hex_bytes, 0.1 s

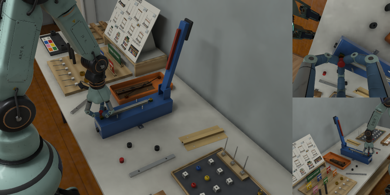R -183 764 852, 0 100 0, 87 0 49, 12, tips 0 -15 131, 13 7 132, -11 6 132. Base. Camera 863, 0 62 78, 100 0 0

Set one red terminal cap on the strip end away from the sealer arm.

800805813800800800FFF800800800800800800800800800800800800
